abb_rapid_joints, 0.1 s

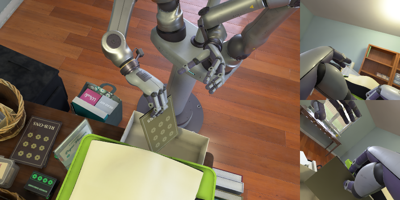R joints -21 48 74 -120 -49 64, 571 175 316, 18 50 -85, -9 87 49, 0, tips 17 44 135, 23 61 138, 6 59 137, -12 56 133. L joints -42 7 140 60 -89 8, 443 205 407, 97 -9 -24, -21 -83 -52, 106, tips 17 12 136, 28 -115 137, 5 -116 138, -18 -116 134. Camera 927 358 1033, -44 -27 -86, -66 75 10
T_ROB_R: MoveAbsJ [-20.8,48.5,74.5,-120.0,-48.9,64.5], vmax, fine, tool0;
T_ROB_R: g_MoveTo 0.0;
T_ROB_R: Set_thumb [17.2,44.4,135.0];
T_ROB_R: Set_index [23.3,61.0,137.8];
T_ROB_R: Set_middle [5.5,58.5,137.4];
T_ROB_R: Set_ring [-12.2,55.9,132.8];
T_ROB_L: MoveAbsJ [-42.1,7.2,139.9,60.1,-89.2,7.6], vmax, fine, tool0;
T_ROB_L: g_MoveTo 105.6;
T_ROB_L: Set_thumb [16.5,12.1,135.8];
T_ROB_L: Set_index [28.4,-114.9,137.3];
T_ROB_L: Set_middle [5.5,-115.6,137.8];
T_ROB_L: Set_ring [-17.6,-116.0,133.8];

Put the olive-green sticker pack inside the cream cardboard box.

T_ROB_R: MoveAbsJ [-21.7,55.9,62.3,-122.5,-58.9,65.7], vmax, fine, tool0;
T_ROB_R: g_MoveTo 0.6;
T_ROB_R: Set_thumb [15.5,61.9,127.8];
T_ROB_R: Set_index [21.8,43.2,129.7];
T_ROB_R: Set_middle [5.5,50.0,132.6];
T_ROB_R: Set_ring [-12.4,53.2,131.5];
T_ROB_L: MoveAbsJ [-42.1,7.2,140.0,60.0,-89.1,7.7], vmax, fine, tool0;
